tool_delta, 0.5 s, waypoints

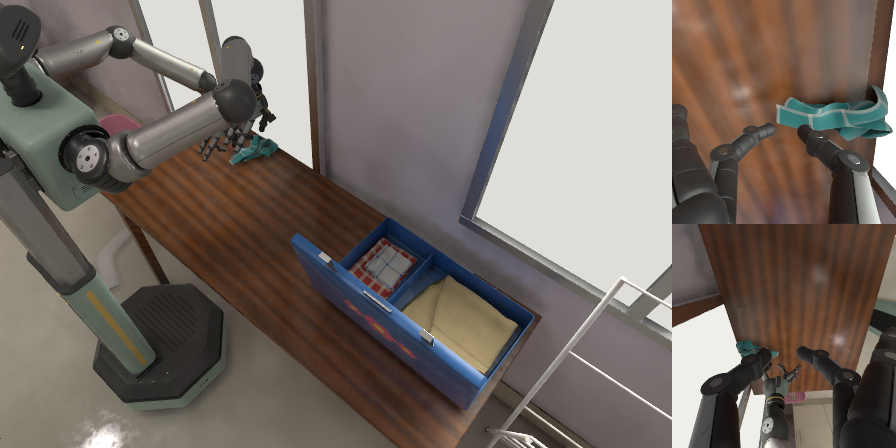R -253 1094 1180, -5 100 4, -65 -1 -76, 28, tips 0 -24 145, 23 102 129, 0 22 146, -23 102 129. L -418 1372 1396, 5 100 2, 86 -6 51, 24, tips 0 25 145, 23 -102 130, 0 -17 146, -23 -103 129. Base. Camera 1452, 0 80 60, 100 0 0

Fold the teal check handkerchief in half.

R500500500500500500501t500500500i500501500m500501500r500501500 L500501506499500502501t500497501i500499499m500497501r500499500 B500500500
